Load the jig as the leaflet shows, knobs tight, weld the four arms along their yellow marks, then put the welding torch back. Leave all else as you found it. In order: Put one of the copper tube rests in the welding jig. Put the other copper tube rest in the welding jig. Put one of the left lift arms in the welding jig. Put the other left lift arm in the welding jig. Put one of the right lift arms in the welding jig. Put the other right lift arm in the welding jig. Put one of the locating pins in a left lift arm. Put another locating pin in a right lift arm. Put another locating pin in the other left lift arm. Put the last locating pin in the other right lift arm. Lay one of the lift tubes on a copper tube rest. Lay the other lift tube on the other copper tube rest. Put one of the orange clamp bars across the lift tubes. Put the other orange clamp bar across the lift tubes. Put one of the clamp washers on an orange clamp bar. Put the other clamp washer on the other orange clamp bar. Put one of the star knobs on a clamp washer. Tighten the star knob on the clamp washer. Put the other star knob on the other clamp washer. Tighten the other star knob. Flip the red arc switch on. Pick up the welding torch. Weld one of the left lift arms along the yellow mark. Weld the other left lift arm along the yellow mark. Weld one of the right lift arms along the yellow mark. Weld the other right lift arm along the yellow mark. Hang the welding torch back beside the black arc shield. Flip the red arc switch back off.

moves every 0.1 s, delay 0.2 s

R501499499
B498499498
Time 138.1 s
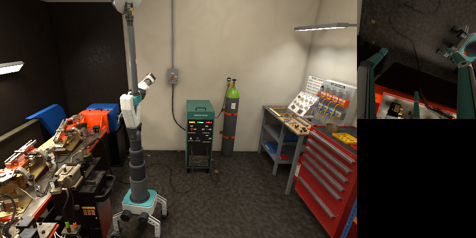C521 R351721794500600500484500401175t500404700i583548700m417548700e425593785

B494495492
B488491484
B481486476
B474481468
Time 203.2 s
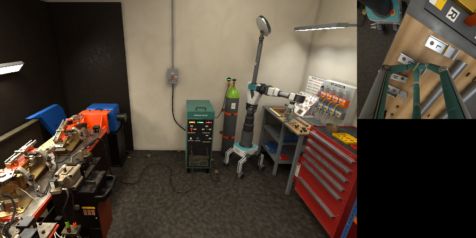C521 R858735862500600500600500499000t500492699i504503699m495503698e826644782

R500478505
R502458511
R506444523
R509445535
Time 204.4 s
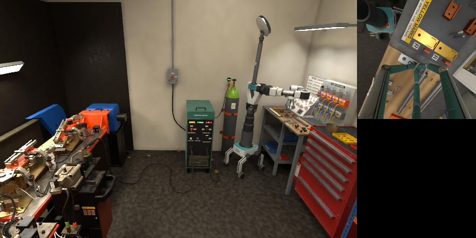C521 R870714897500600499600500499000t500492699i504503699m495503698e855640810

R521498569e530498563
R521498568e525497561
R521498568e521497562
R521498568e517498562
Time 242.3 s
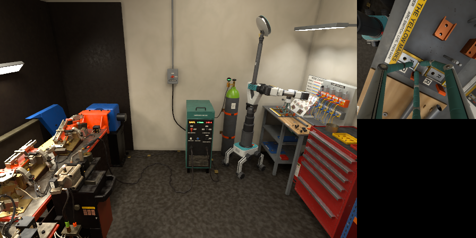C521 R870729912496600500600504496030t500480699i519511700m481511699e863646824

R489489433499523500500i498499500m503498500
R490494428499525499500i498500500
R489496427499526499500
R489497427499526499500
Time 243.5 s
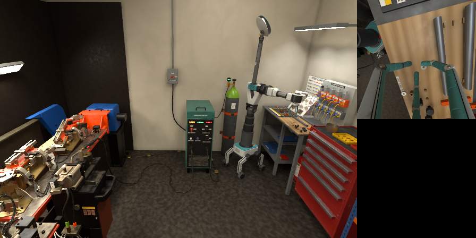C521 R861722845499600500567501426028t500479700i518510700m482510700e809642774

R488497426499526500500
R489497427499525499500
R489496427499520499500e440498494
R489497430499513499500e450499498
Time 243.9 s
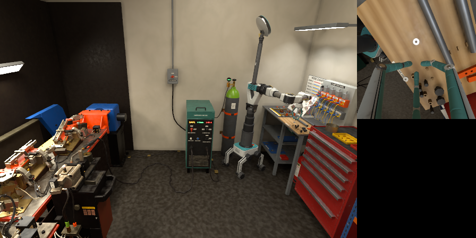C521 R858721825499600501547501412028t500479700i518510700m482510700e792642770

R491497449
R495498472499503500500
hold
R500499498
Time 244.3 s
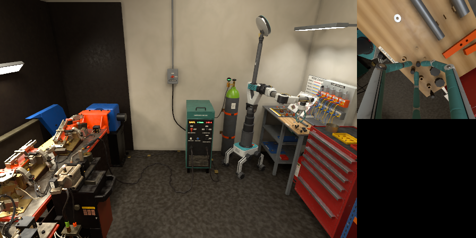C521 R855721803500600501533501406028t500479700i518511700m482510700e773641769

hold
R499499501500500500500
R499506501
R499519502
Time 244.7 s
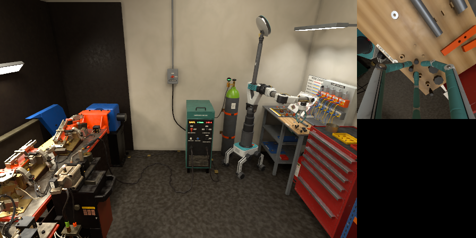C521 R855721802499600500533500405028t500479700i518511700m482510700e773641769

R499529501
R500530501e505506500
R500522501e504506500
hold
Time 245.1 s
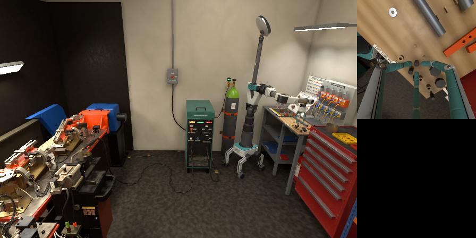C521 R855728803499600500533500405028t500479700i518510700m482510700e774641769

R499504501
hold
hold
hold
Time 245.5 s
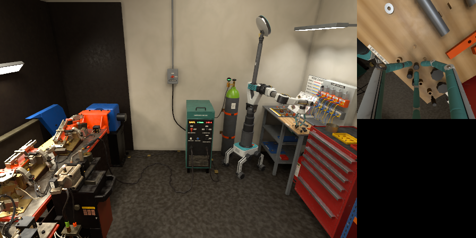C521 R855731803499600500533500405028t500479700i518510700m482510700e774643769

Rt500505500i496497500m504497500
hold
Rt500505500i495497500m505498500
Rt500505500i495497500m505498500
Rt500505500i495497500m505498500
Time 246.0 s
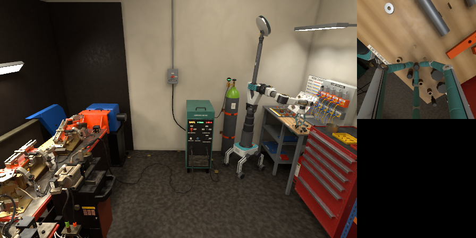C521 R855731803499600500533500405018t500484700i513508700m486508700e774643769

Rt500501500i499500500m504497500
Rt500505498i493496497m506496497
Rt500510496i487492494m512493494
Ri487492494
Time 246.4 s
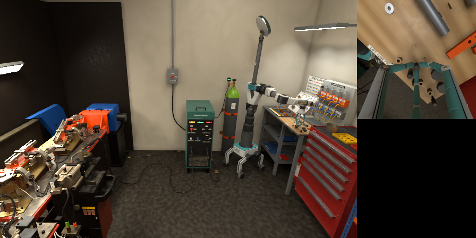C521 R855731803499600500533500405014t500487700i512507700m489507700e774643769

hold
Ri488493495m511493496
hold
Rt500510497i487493495m512492495
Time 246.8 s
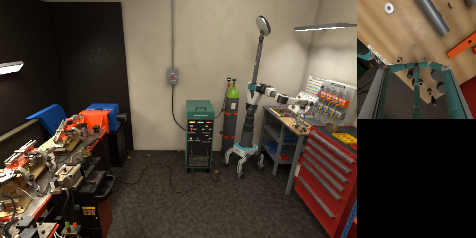C521 R855731803499600500533500405012t500488699i511506699m489507699e774643769

hold
Ri487492495m513492495
hold
R500495502
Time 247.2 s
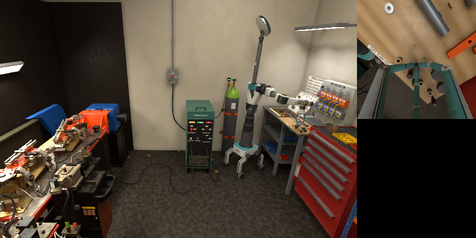C521 R855731803499600500533500405012t500488699i510506699m489507699e774643769

R500477507
R502457514500498499500
R504445527500496499500e511497500
R506445539500494500500e523499500
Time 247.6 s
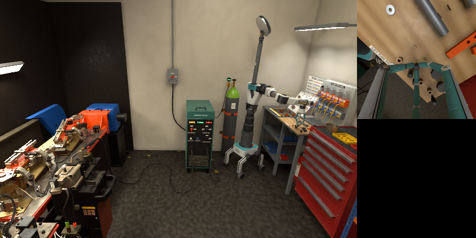C521 R855726804500600500533500406012t500488699i510506699m489507699e774642769

R508458553500492500500e538500502
R510472562500491501500t500511496i486491494m514491494e550499504
R511485570500491500500e559500508
R512493573500491500500e563501510
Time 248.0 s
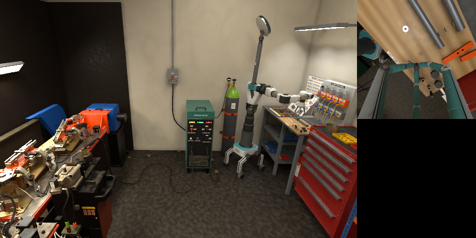C521 R858712818500600500540500408012t500488699i510506699m489507699e784641769

R512497575500491500500
R512498576500491500500
R511499576500491500500
R511499576500491500500
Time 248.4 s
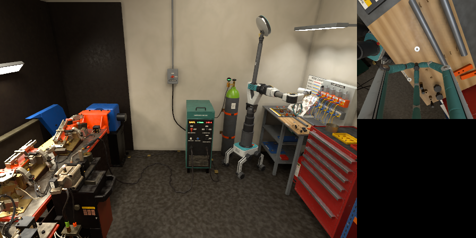C521 R862710841500600500549500413012t500488699i510506699m489507699e806641773

R511499576501491500500
R511499576501491500500
R510499576501491500500
R511498575501491499500e561502553
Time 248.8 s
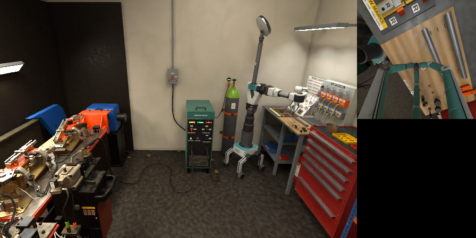C521 R866710865500600500557500418012t500488699i510506699m489507699e830642785

R511498575501491499500e556499555
R511498575501491499500
R510499575500491500500
R511498576500491500500
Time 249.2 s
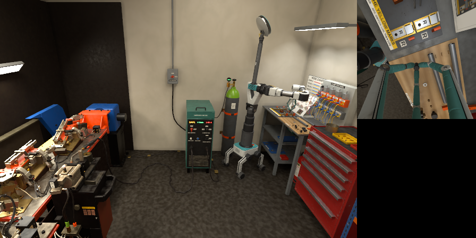C521 R871710889500600500565500424012t500488699i510506699m489507699e850642804

R511499576500491499500
R511499575501490499500
R510499575501490499500
R510498575501491499500i485491494m515491494
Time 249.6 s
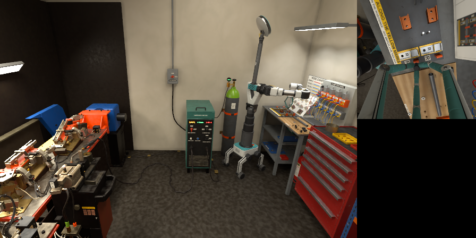C521 R875710913500600499573500431012t500488699i510506699m489507699e864642826

R511498575501491499500e518498569
R511498575501491499500t500513496i484490493m517490493e514497571
R511498575501491499500e509497569
R510500574501491499500i483489493
